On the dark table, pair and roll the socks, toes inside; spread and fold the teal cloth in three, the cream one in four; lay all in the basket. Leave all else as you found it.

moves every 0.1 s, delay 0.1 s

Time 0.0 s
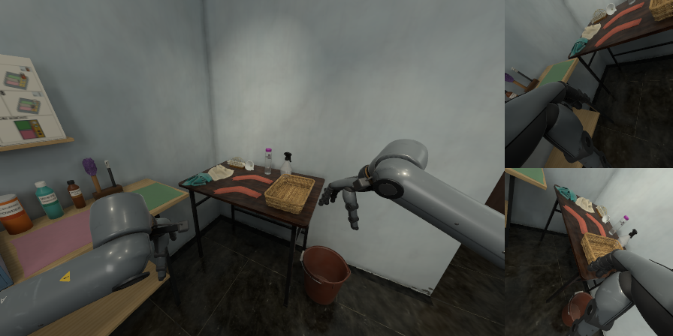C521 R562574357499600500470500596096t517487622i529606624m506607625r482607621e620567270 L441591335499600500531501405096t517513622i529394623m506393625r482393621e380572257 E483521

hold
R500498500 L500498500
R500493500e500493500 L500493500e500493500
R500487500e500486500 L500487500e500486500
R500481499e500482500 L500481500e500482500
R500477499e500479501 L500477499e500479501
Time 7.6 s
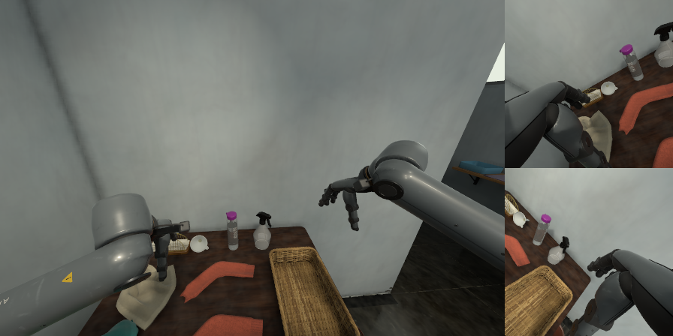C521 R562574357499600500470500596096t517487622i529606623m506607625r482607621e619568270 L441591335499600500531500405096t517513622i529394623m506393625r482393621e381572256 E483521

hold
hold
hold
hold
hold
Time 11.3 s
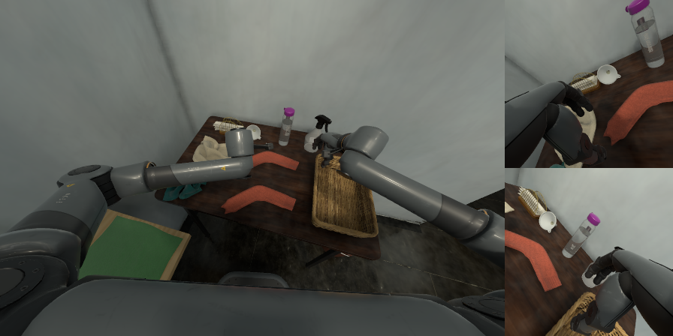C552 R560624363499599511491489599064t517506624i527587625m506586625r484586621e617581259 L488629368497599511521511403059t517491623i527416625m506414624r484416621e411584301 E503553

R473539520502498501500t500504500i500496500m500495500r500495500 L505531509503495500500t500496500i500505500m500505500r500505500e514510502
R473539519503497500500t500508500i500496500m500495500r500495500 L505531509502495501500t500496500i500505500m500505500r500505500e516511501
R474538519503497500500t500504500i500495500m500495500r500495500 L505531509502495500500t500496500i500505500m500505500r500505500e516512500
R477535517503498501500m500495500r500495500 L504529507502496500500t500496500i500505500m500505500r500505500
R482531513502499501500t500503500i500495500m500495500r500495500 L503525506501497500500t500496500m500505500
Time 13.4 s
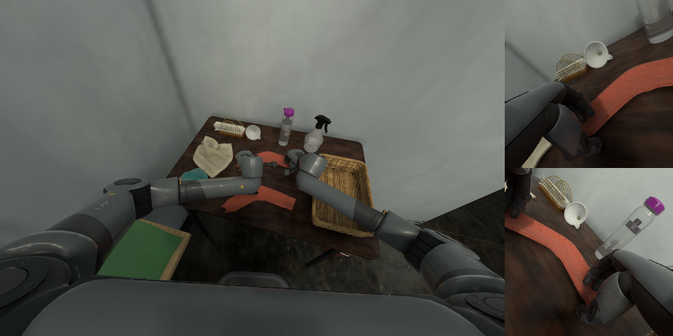C552 R542656376498599516485484598031t516524623i526571624m506572624r485572621e597600271 L491656375496599515531516406035t516479623i526427625m506427624r485427621e423594301 E503553

R500501504503500501500t501504500i500497500m500497500r500495500 L498503503502500502500r500504500
Rt500503500i500498500 L498502503503500502500t501492499i500504500m500502500r500503500
R500500503503500500500t500502500i500498500m500498500r500496500 L498501503i500503500m500502500r500503500
R500501503503500500500t500503500i500497500m500498500r500497500 L499501503503500501500t500496500i500503500m500503500r500503500
R500501503503501501500m500498500r500497500 L499501503503500501500i500503500m500503500r500503500
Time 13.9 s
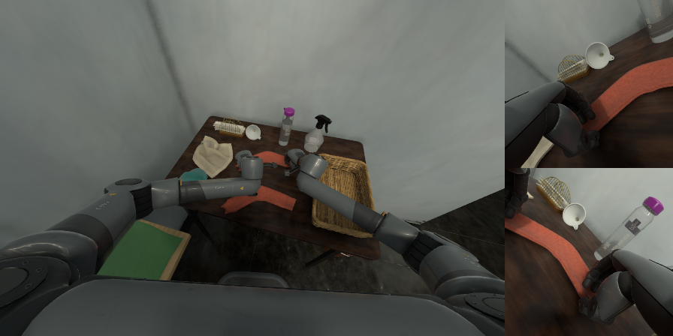C552 R542656377497598520485480597017t517534621i525566623m506568624r486566621e597601269 L490656375494598518531519407019t518468621i525434624m506431624r486433621e423594300 E503553

R500501503t500503500i500497500m500497500 L499502503503500501500t500497500i500503500m500503500r500503500
R500501503502500500500m500497500r500498500 L499502503t500497500i500503500m500503500r500503500
R500501503503500500500t500503500i500497500m500497500r500497500 L499502503502500501500t500497499i500503499m500503500r500503500e501498502
R499501503503500500500 L499502503503500501500t500497500m500503500r500503500e501498502
R499501503t500503500i500497500m500498500r500497500 L499501503t500497500i500503500m500503500
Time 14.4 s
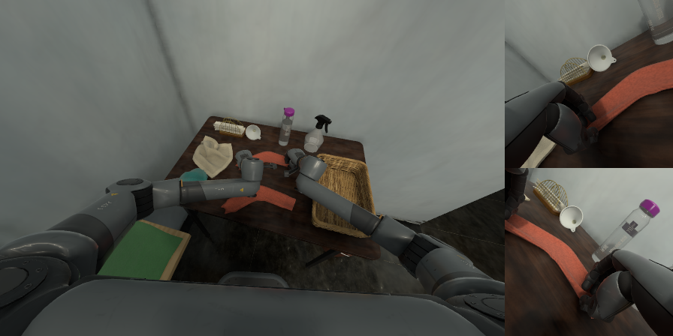C552 R542656379497597524486476596009t518538621i525562623m506564624r486562621e595603268 L490657377492597523530524408009t518462621i525439623m506435624r486438621e424594300 E503553

R500501502501500500500t500504499i500496499m500497500r500497500 L499501502501500500500t500497500i500503500r500502500
R500501502501500500500t500504499m500497500 Lt500497499i500503500m500503500r500502500
R500500501t500504499i500497499m500497499r500498500 Lt500496499i500503499m500503499r500503500
R500498500m500497499r500498500 L500498501i500503499
R500495501 L500495501r500502500
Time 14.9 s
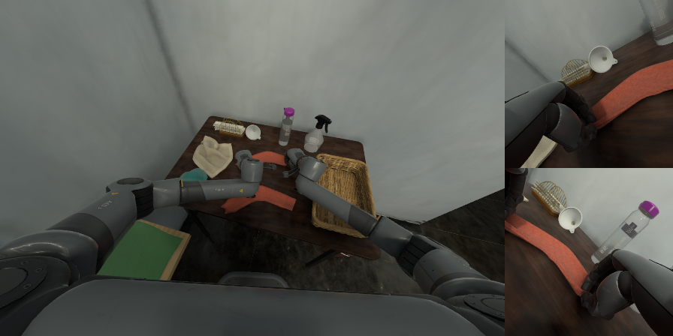C552 R542657380496596526486473595001t518542621i525558623m506560624r486558621e594604268 L489657378492596525530527408001t518458620i525442623m506440623r486441621e424594300 E503553

R500490502t500503499i500497500 L499490502m500501500
R500486503r500499500 L499486503t500497499r500501500
R499486503 L499486503i500503499m500501500
R499487502t501504499i500496499m500498500r500499500 L499488502m500501500r500501500
R500493501r500499500 L499492501i500504499
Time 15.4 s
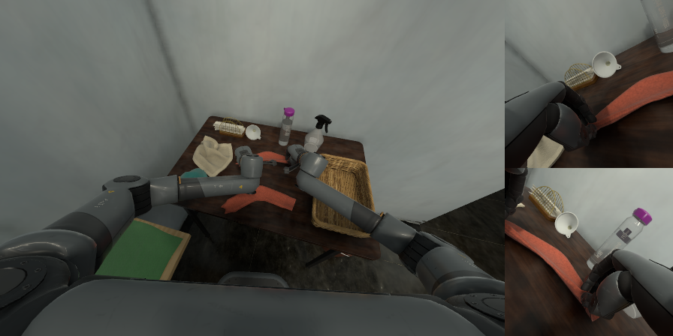C552 R541651381496596527486473595000t517542621i524557624m506559623r487556621e596602269 L489652379492596525530527408000t517458621i525442623m506441623r487444621e423592301 E503553

R500497500r500499500
Rt501505499m500498500r500499500 Lm500501500
Ri500496499r500499500 Lt501496499
Rt500506498r500499500
R500497499499500500500i500495498m500497499r500499500 L500496499499500500500r500501500
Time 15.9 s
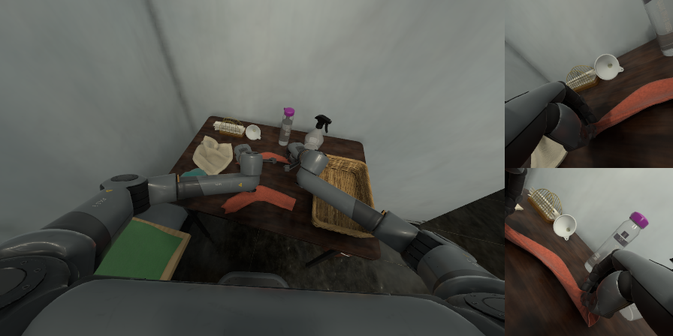C552 R541649381496596526486473595000t518542622i524558624m506558624r487555621e596601270 L489650379492596525530527408000t517458621i524443623m506443623r487444621e422591301 E503553

R500492498497500500500i500494498r500499500 L500492498497500499500i500504499m500501500
R499484497493500499500t501506498r500499500 L499484496494500498500e493491504
R498477495490500499500 L498477493490500497500i500505499
R498472491488500498500 L497471491489500496500t501495499
R497470488488500498500 L496470488489500497500m500501500r500501500
